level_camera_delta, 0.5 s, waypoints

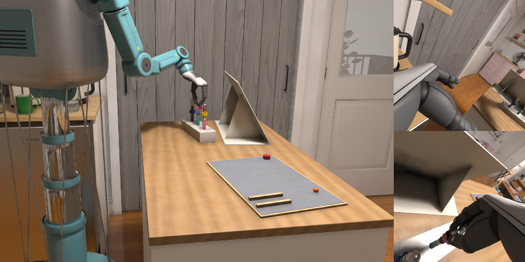R 13 307 1603, -1 100 1, 80 1 -61, 6, tips 15 36 124, 24 56 125, 6 58 125. L -676 164 1769, 85 37 -38, -36 -12 -93, 96, tips 15 12 123, 21 -106 124, 4 -106 125. Base. Camera 463, 0 27 96, 100 -2 0

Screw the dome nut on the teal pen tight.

R500499503499579500494t502511497i499495499m500495498 L500500500t500500500
